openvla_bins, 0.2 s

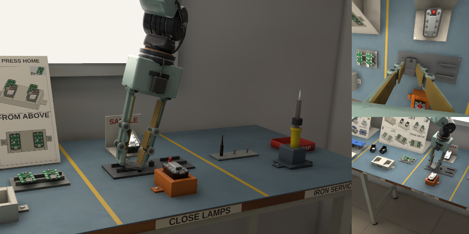R -108 96 1005, -25 96 11, 87 17 45, 41. Camera 350, 4 -98 -21

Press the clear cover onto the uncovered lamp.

128 128 128 128 128 128 46
